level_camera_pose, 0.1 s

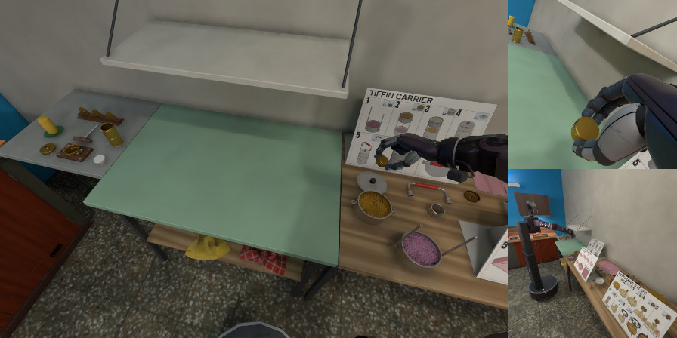R 332 459 390, -40 91 13, -49 -33 80, 23, tips 13 23 105, 20 59 106, 6 58 105, -8 35 49, -18 34 45. Base. Camera 757, 0 78 62, 100 0 0
R583615348460591513451467580023t500500500i500500500m500500500r500500500l500500500 B500500500

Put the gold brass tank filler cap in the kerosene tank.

R583615348460591513451467580007t500505499i500499500m500497499l501500500 B497477500
